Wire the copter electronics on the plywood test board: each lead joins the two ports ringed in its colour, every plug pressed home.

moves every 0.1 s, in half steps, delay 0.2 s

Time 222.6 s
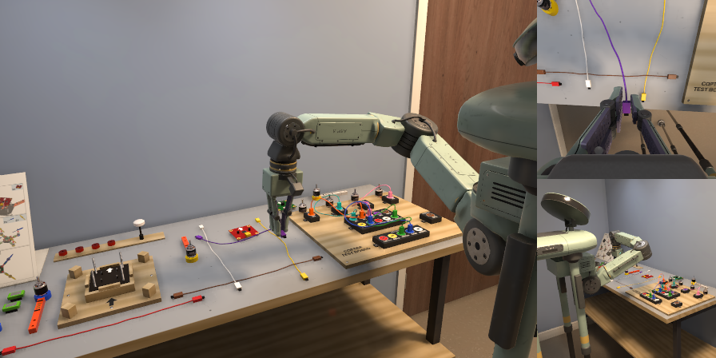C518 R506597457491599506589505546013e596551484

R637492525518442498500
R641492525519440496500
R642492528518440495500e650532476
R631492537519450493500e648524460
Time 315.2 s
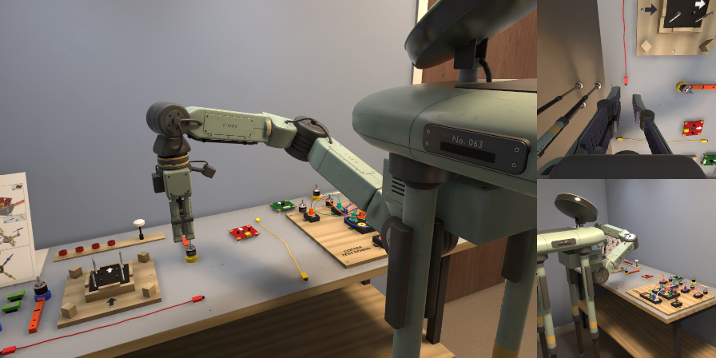C518 R448586432500600500464500593019e521548480

hold
R498518499
R497540498
R495574497
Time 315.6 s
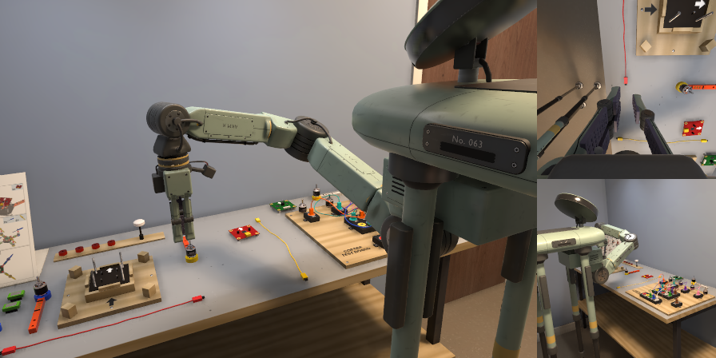C518 R447587432500600500464500593019e521549480

R492598495
R491612496
R491612496
R493584496
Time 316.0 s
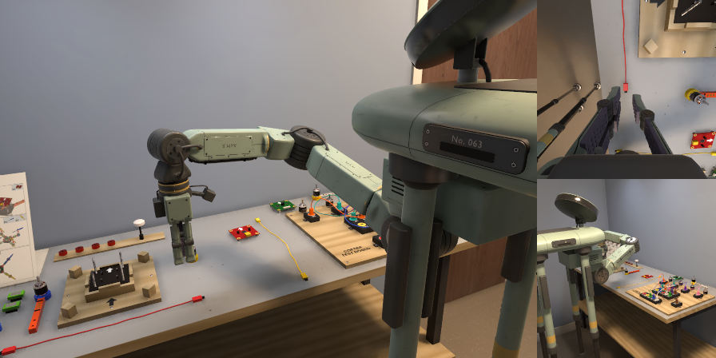C518 R446606432500600500464500593019e519557483

R496554495
R497526498
R500510500
hold
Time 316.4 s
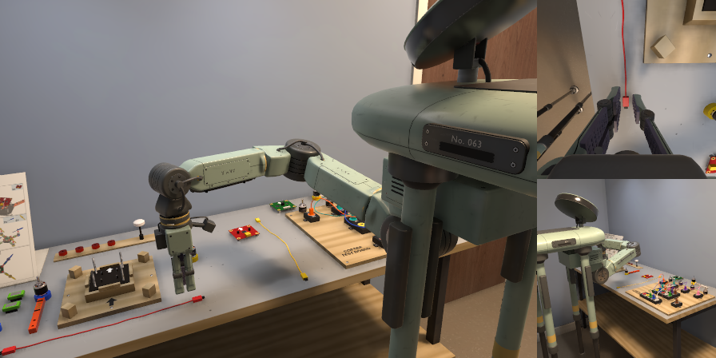C518 R445619431500600500464500593019e517564484

R500500500
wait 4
R503500499
hold
hold
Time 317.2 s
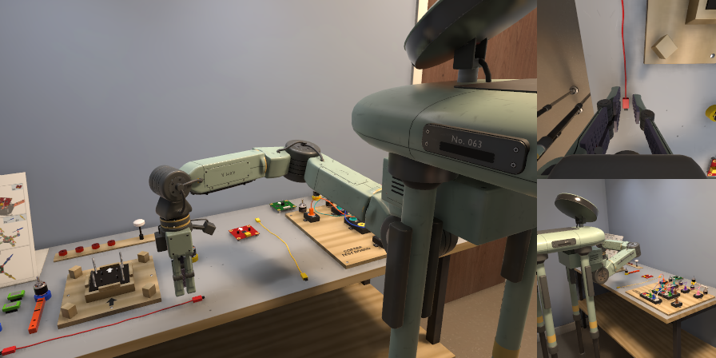C518 R445619431500600500464500593019e518564484

hold
R509516504
R517534506500498500500
R517540506
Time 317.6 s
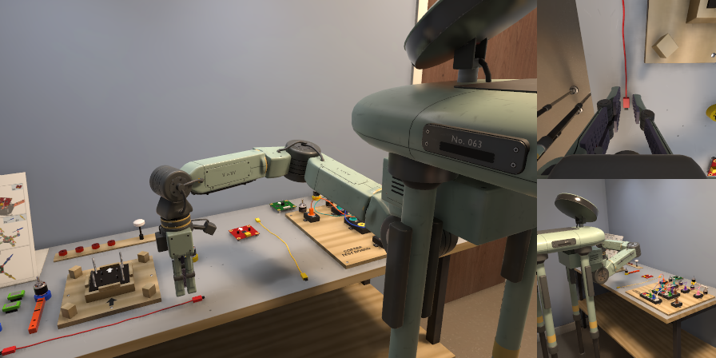C518 R445619431500600500464500593019e518564485

R509534504
R504522501
R502514501
hold
